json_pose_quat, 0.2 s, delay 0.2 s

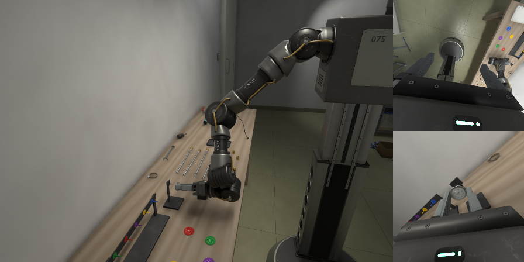R 281 -671 97, 0 -99 -13, -87 6 -50, 37. L 455 -48 632, 0 0 -100, 0 -100 0, 110. Camera 987 -377 675, -88 -27 -40, -28 96 -3
{"right": {"position": [0.281, -0.671, 0.097], "rotation": [0.328, 0.377, -0.651, 0.571], "gripper": 0.037}, "left": {"position": [0.455, -0.048, 0.632], "rotation": [0.000, -1.000, 0.000, 0.000], "gripper": 0.110}}

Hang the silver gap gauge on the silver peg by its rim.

{"right": {"position": [0.280, -0.683, 0.095], "rotation": [0.329, 0.378, -0.651, 0.571], "gripper": 0.035}}
